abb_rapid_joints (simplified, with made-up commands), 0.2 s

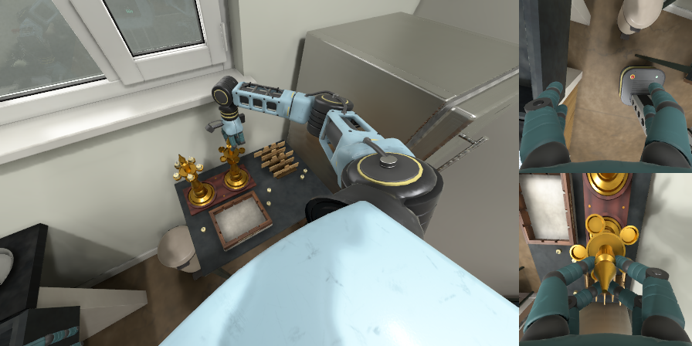R joints 65 49 -67 79 74 -90 38, 539 -314 259, 0 1 -100, 98 -20 -1, 19, tips 18 -18 130, 19 17 130, -19 5 126, -19 -5 126. L joints -26 65 12 121 63 -89 113, 338 393 210, 0 0 -100, 0 -100 0, 112, tips 19 66 131, 19 -66 131, -19 -66 131, -19 66 131. Torso joints 835. Base. Head -43 55. Camera 106 -49 765, 42 -39 -82, -68 -73 0
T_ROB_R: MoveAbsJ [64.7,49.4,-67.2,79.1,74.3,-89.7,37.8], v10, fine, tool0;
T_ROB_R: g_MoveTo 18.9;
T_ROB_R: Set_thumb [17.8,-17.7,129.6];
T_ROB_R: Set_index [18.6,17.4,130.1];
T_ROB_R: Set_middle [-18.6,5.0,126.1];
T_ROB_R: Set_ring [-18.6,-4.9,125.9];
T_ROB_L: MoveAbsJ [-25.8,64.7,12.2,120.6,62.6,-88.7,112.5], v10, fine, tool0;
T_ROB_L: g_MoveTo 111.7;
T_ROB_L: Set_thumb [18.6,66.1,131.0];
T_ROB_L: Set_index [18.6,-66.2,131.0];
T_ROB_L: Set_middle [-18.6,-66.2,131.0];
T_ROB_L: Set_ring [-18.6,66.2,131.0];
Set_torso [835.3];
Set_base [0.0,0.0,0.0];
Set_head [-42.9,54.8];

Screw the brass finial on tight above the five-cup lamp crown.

T_ROB_R: MoveAbsJ [63.0,50.3,-65.3,81.6,73.5,-90.3,58.9], v50, fine, tool0;
T_ROB_R: g_MoveTo 4.1;
T_ROB_R: Set_thumb [18.2,7.4,117.5];
T_ROB_R: Set_index [18.6,-19.7,108.0];
T_ROB_R: Set_middle [-18.6,-18.1,110.2];
T_ROB_R: Set_ring [-18.6,18.1,110.9];
Set_base [0.0,-0.1,0.0];
